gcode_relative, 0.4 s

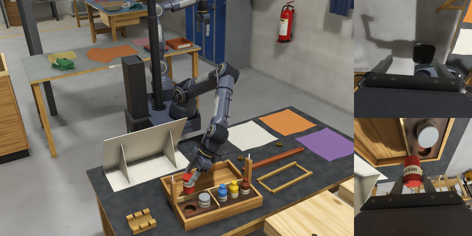R -164 -690 168, -57 6 -82, -10 -100 -1, 48. L 407 271 482, 0 0 -100, 0 -100 0, 110. Base. Camera -620 -1711 1060, 33 81 -48, 92 -40 -4

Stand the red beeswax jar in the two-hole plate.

T1 G91 G1 X-16.5 Y-35.2 Z-24.7 A-0.2 B-0.2 C2.3 S45.7
T2 G91 G1 X-0.3 Y-0.2 Z0.1
